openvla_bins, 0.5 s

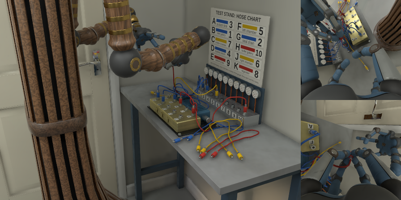R 73 -190 1546, -49 28 83, 30 -83 46, 8, tips 0 -14 178, 14 0 179, 0 14 178, -13 0 178. L 7 -221 1625, 45 86 -26, -79 25 -56, 17, tips 0 19 163, 145 0 158, 0 -18 163, -146 0 158. Camera 1485, -3 -93 -38

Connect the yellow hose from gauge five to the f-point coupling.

128 128 128 128 128 128 0 128 128 128 128 128 128 128 128 128 128 128 128 124 149 157 155 119 147 23 128 128 128 128 128 128 128 128 128 128 128 128
